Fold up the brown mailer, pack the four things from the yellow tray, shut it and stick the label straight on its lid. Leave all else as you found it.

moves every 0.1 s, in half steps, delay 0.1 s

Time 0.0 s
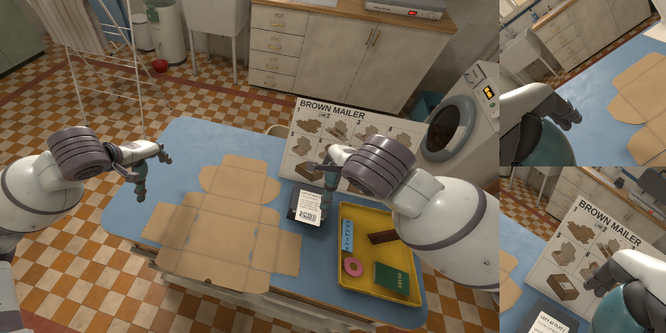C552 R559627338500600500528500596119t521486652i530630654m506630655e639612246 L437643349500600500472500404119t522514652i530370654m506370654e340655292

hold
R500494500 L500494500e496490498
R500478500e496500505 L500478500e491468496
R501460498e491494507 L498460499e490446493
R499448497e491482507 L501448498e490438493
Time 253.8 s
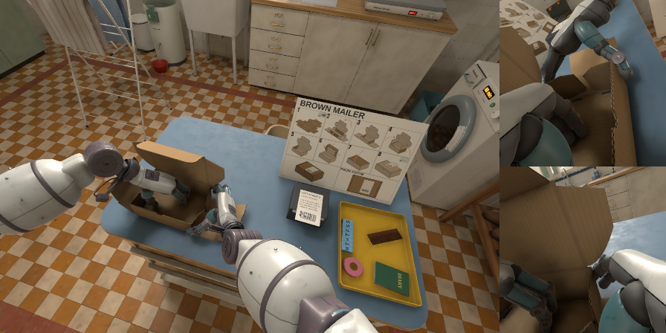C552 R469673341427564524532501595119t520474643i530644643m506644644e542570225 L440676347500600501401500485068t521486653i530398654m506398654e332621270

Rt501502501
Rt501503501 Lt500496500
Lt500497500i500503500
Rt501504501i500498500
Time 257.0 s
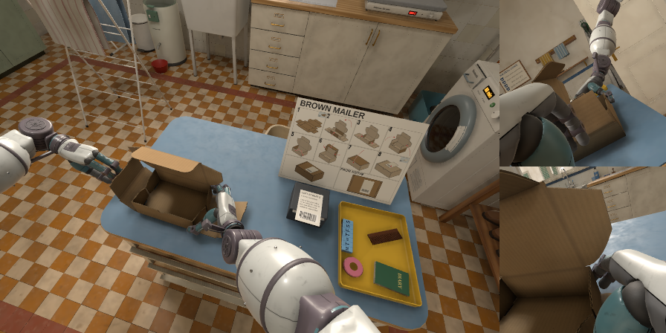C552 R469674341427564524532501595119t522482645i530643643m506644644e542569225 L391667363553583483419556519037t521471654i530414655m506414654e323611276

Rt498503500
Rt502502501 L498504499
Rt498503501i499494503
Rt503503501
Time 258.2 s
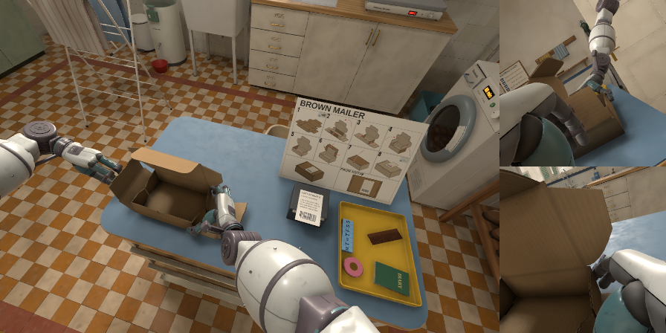C552 R469674340427564524532501595119t522483645i530642643m506644644e542569225 L392669362554583483419556519037t521471654i530414655m506414654e324612276

Rt497501499i499497500m500503498 L500502500
Rt500498498i499501499m500505498
Ri499503498m500505498
Rt500498498i500505498m500504499
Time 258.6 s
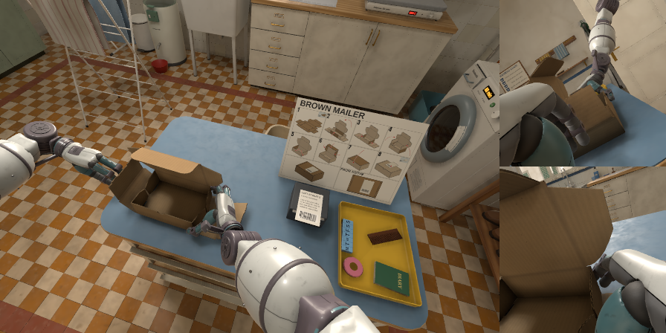C552 R469674340427564524532501595119t520481644i529643642m505647642e542569225 L392669362554583483419556519037t521471654i530414655m506414654e325612276

Rt496500500i500506498
Rt498499500i500505498
Ri500503498
Ri501502499
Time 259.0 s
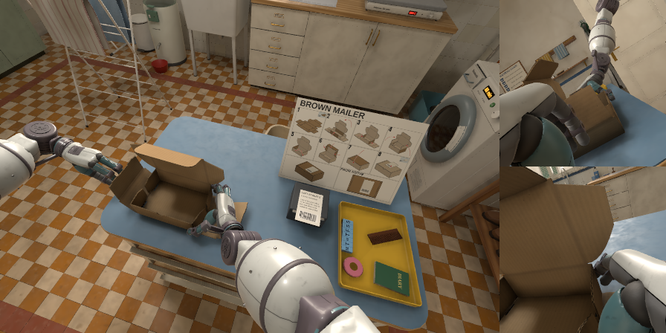C552 R469673340427564524532501595119t518480643i529650639m505650641e542569225 L392669362554583483419556519037t521471654i530414655m506414654e325612276

Rt501500500i501501499
Rt502500500
hold
Rt503500500
hold
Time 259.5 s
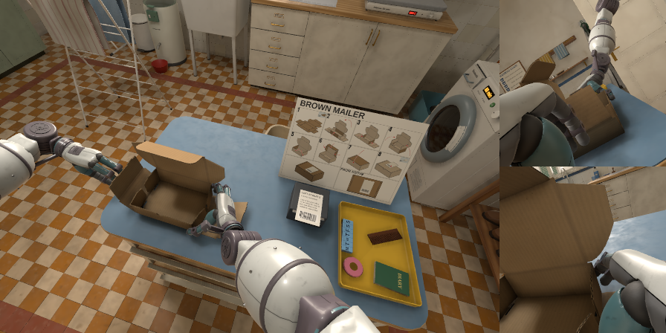C552 R469674340427564524532501595119t521479643i530652638m505650641e542569225 L392669362554583483419556519037t521471654i530414655m506414654e325612276

Ri500499501
Rt502500499
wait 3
Ri500498502
Rt502498500
hold
Rt503499500
Ri501498500
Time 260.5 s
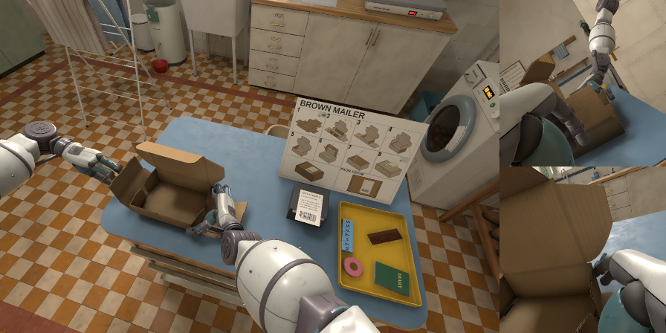C552 R469674340427564524532501595119t523479643i530651639m505650641e542569225 L392669362554583483419556519037t521471654i530414655m506414654e325612276

hold
hold
Rt500500499i500499500
hold
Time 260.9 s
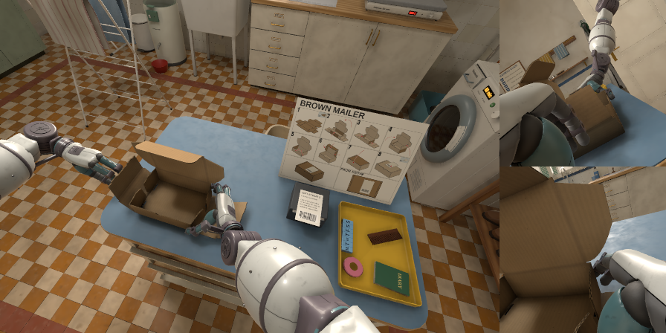C552 R469674340427564524532501595119t524479643i531650639m505650641e542569225 L392669362554583483419556519037t521471654i530414655m506414654e325612276

Rt499500500
hold
Ri499500501
hold
hold
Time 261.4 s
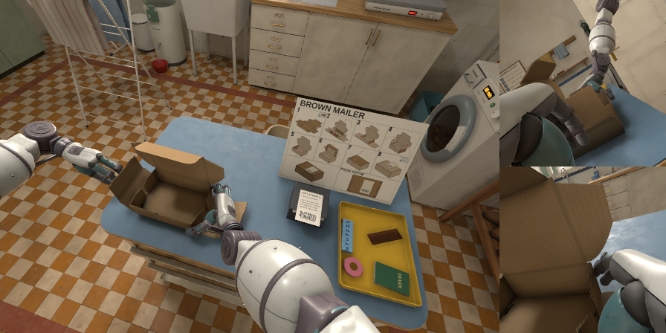C552 R469674340427564524532501595119t523479643i530651639m505650641e542569225 L392669362554583483419556519037t521471654i530414655m506414654e325612276

Ri500499500
hold
hold
hold
hold
Rt501500500
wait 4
Ri500501500
hold
hold
hold
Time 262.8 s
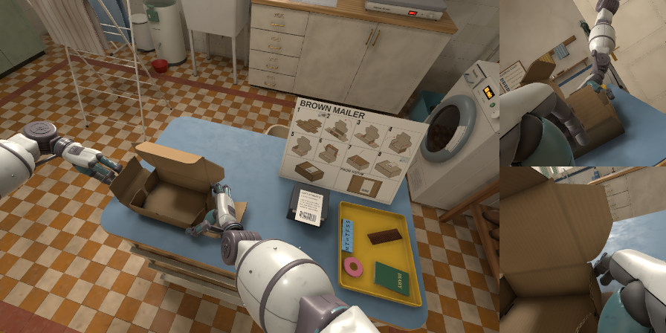C552 R469674340427564524532501595119t523479643i530652639m505650641e542569225 L392669362554583483419556519037t521471654i530414655m506414654e325612276

Ri500499501
Rt499500500
Ri500498500
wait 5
Ri501500501
R502498501
hold
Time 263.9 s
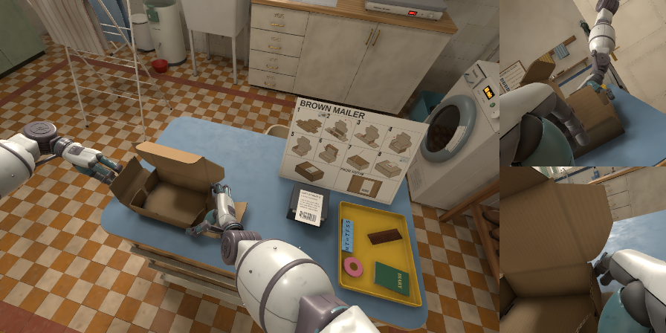C552 R469674340427564524532502595119t523479643i530651639m505650641e542569225 L392669362554583483419556519037t521471654i530414655m506414654e325612276

hold
hold
Ri500499500 L516498498499500497500
L529496497497500492500
L535494494496500489500e518502503
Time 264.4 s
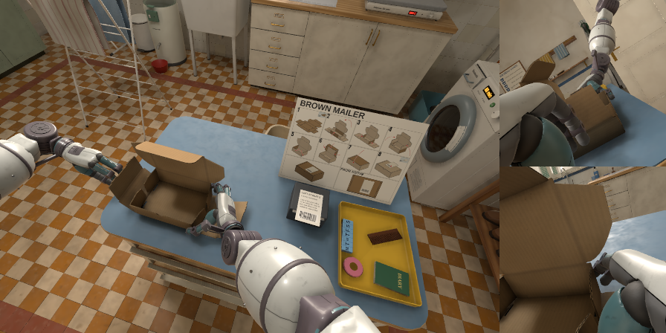C552 R469673340427564524532501595119t522479643i530651639m505650641e542569225 L393669362554582483420557519037t521471654i530414655m506414654e325612276

R500500500 L532492492497500488500
L530488491497502486500
L532488492498502484500
Rt501500500 L532486492499502487500
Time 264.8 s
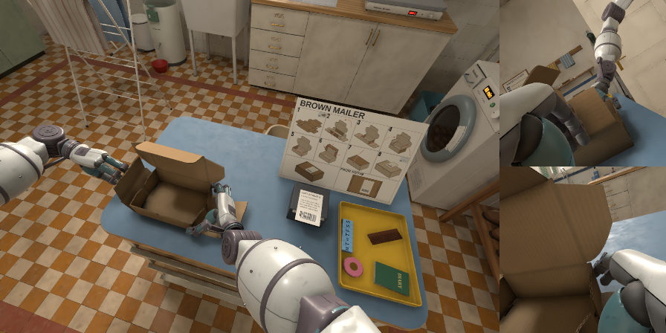C552 R469673340427564524532501595119t522479643i530651639m505650641e542569225 L400667361560578481424563518037t521471654i530414655m506414654e329613276

Ri500499501 L533488490498500490500
L530488491498500490500
L527492492498500490500
L525492493497500492500
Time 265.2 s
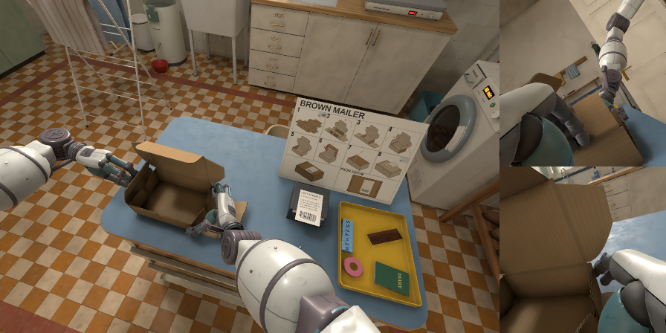C552 R469673340427564524532502595119t523479643i530651639m505650641e542569225 L407664359567571479431570517036t521471654i530414654m506414654e332615275

Ri500499500 L521494492498500495500
L513494495
Li501498500
hold
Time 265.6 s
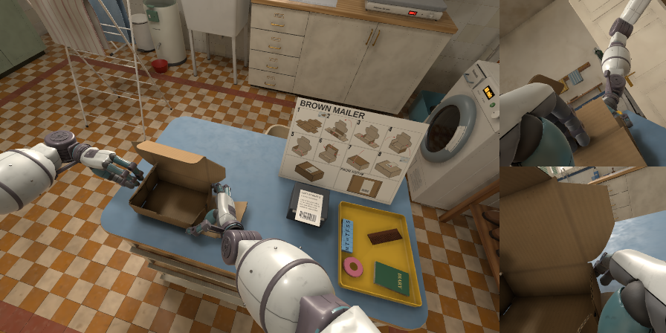C552 R469673340427564524532501595119t523479643i530651639m505650641e542569225 L411662357570568478433573516036t521471654i530415654m506414654e334616274

hold
hold
Rt500503501i500497503m500497502 L510498498499500497500i500498501
Ri500496503 L519496495
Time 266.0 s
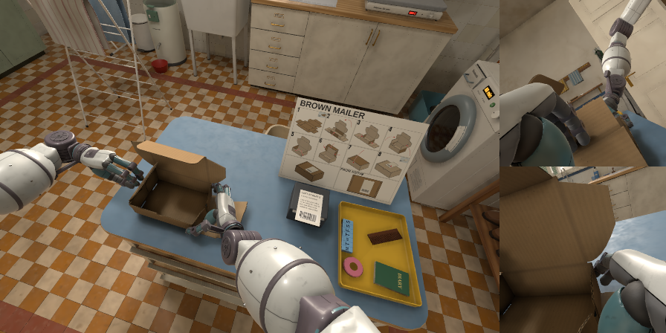C552 R469673340427564524532501595119t523479643i530651639m505650641e542569225 L411662357570568478434573516036t521471654i530414654m506414654e334616274

Rt500502501i500495504 L524496495499502497500i499498501
Ri501494505 L522496494501502498500i499496501
Ri502493504 L522498494502502501500i499495501
Ri502492504 L522500494503502503500i500493501
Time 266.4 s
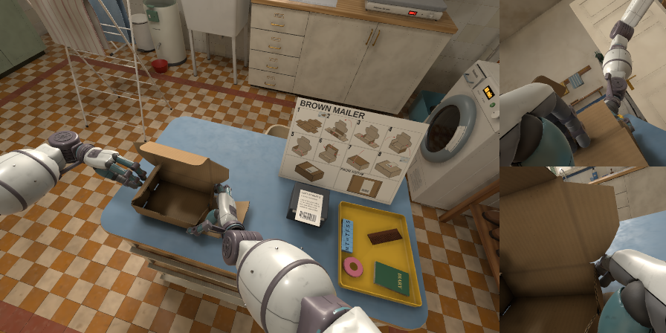C552 R470673341427564525533501594119t522479643i528652640m505647643e542569225 L415661356571567478435574517034t521471654i530418654m506415653e336617274

Ri503493504 L521502496504502506500m500497502
Rt501501500i503492504 L521504496506502507500i500491502
Ri504491505 Li500489502m499495503
Ri504490505 Li500488502m499494503
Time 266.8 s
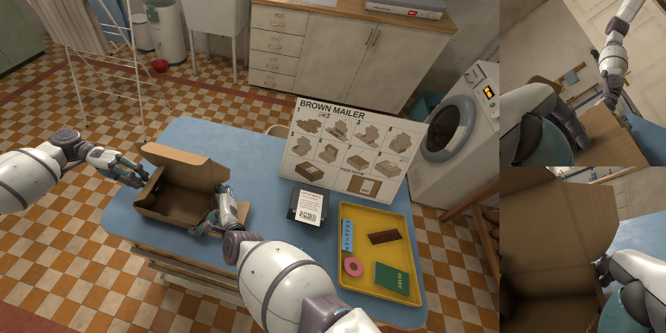C552 R471673340427564525534501594119t521479643i528651639m505647643e542569225 L417661356568570479433571520032t521471654i530419653m506418653e336617274

Ri505489506 Li500486503m499493503
L512502498i500485503m500492503
Rt502501500i505489506 Li500485502m500491503
Ri505488506 Li500485502
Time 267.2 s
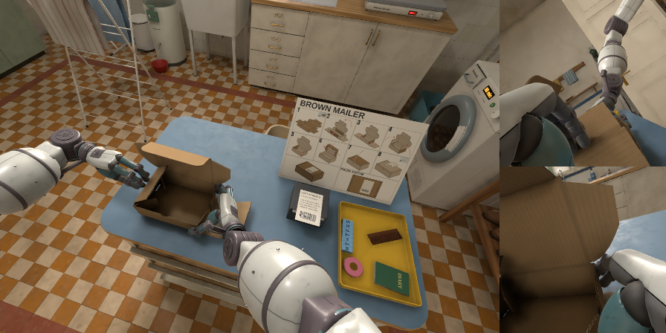C552 R471673340427564526534502594119t521479643i528651640m505647643e542569225 L417661356568570479433571521034t521471654i529417654m506416654e336617274

Li501485502
Rt503501501i505487507 Lm499493503
Li501485502
Ri506487507
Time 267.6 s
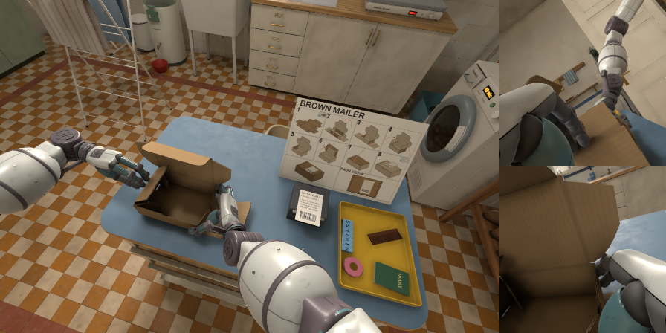C552 R471673340427564526535502594119t521479643i529650640m505647643e543569225 L417661356568570479433571520035t521471654i530416655m506414654e335617274

Ri506486507 Li500485501m500493502
hold
Li500485501
Ri505486507
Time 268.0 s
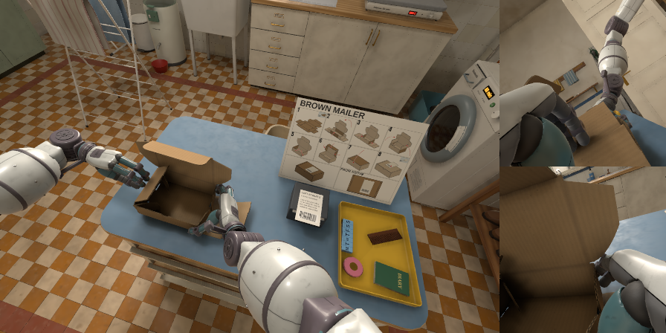C552 R471673340427564526535502594119t522478643i530649641m505647643e543569225 L417661356568570479433571520037t521471654i530414654m506413654e335617274

hold
Rt503502500i505485507
Li500485502m499495503
hold
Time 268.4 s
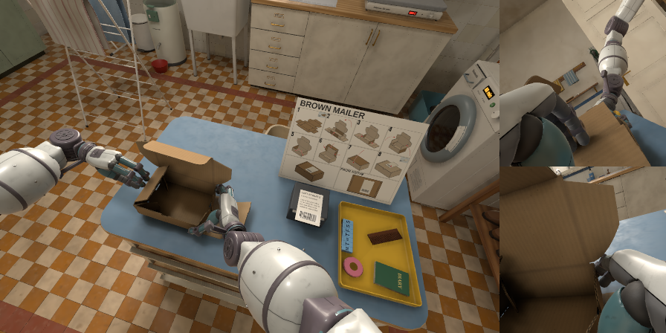C552 R471673340427564526535502594119t522479643i530649641m505647643e543569224 L417661356568570479433571520037t521471654i530414654m506413654e335617274

hold
hold
R482498501i505485507 L514502497m500495503
R482496501 Le497504503
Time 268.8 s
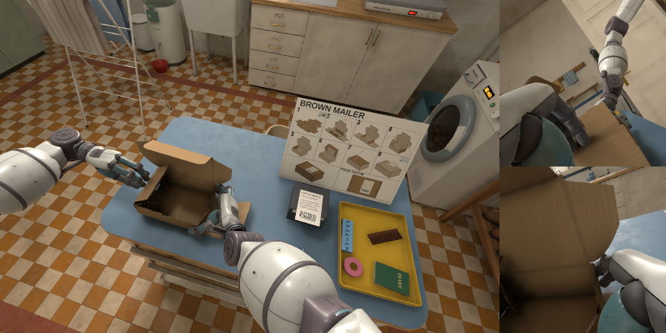C552 R471673340427564526535502594119t522479643i530649641m505647643e543569224 L417661356568570479433572520037t521471654i530414655m506413654e335617274

Ri506484507 L516500498m500496503e490514502
Re505492519 Le487526499
R481496503e508490523 Le486534498
Re509488526 Lm500495502e485538500
